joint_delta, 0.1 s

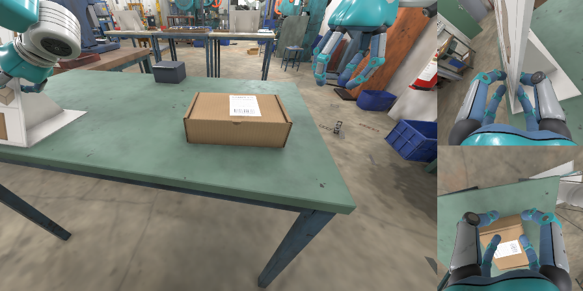R joints 71 51 -61 95 85 -94 -59, 488 -225 170, 0 0 -100, -43 91 0, 53, tips 0 -33 123, 33 0 123, 0 33 123, -33 0 123. L joints 90 46 -122 74 63 -90 -120, 552 492 144, 10 89 -44, 98 -3 17, 23, tips 0 17 123, 17 0 124, 0 -19 123, -18 0 124. Torso joints 486. Base. Head 0 40. Camera 162 0 269, 77 0 -64, 0 -100 0

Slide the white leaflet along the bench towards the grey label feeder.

R500500500500500500500501t500500500i500500501m500500501r500500500 L500500500500500500500491t500495500i494500500m500506500r506500500 B500500500
